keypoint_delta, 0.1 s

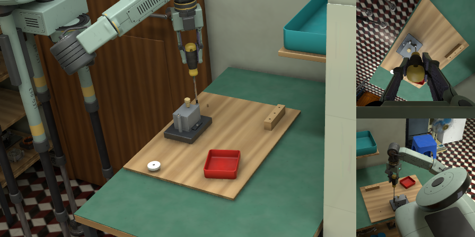R -48 751 1574, 0 100 0, 99 0 12, 31. Base. Camera 1008, -6 52 85, 99 11 0

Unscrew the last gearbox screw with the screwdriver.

R501503499534500495465500507 B500500500
